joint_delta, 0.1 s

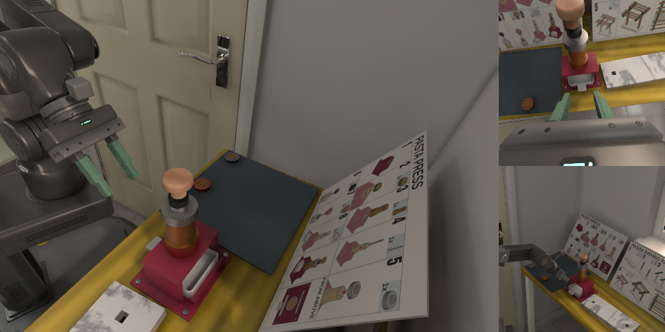R joints 68 -2 108 0 35 0, 154 -401 168, 24 -57 -78, -92 -38 0, 44. Torso joints 266. Base. Camera 88 -800 515, 53 57 -63, 79 -61 11

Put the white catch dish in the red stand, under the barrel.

done
